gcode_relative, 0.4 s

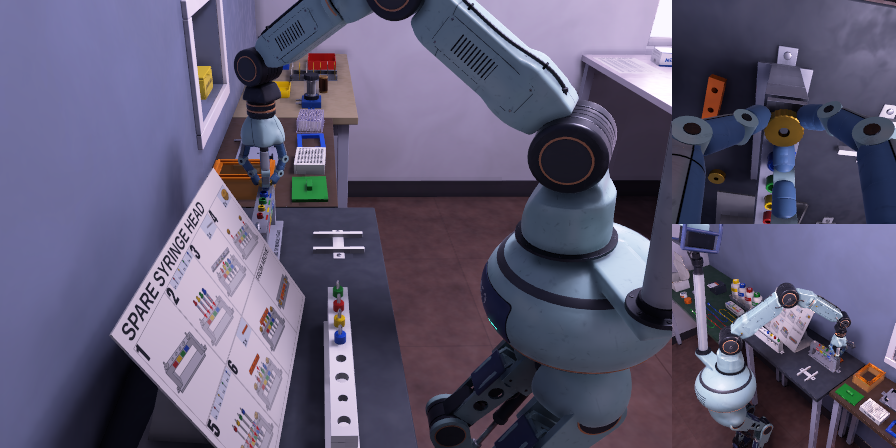R 489 -311 919, 0 1 -100, -92 40 1, 24, tips 0 -20 146, 17 10 146, -17 10 146. Base. Camera 401 823 1452, -5 -87 -49, -100 5 1

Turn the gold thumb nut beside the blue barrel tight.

G91 G1 X0.1 Y-0.2 Z1.5 A0.0 B0.1 C0.8 S23.4
M100 (thumb) 0.0 -12.0 4.1
M100 (index) 13.1 7.7 6.6
M100 (middle) -12.2 7.8 5.8
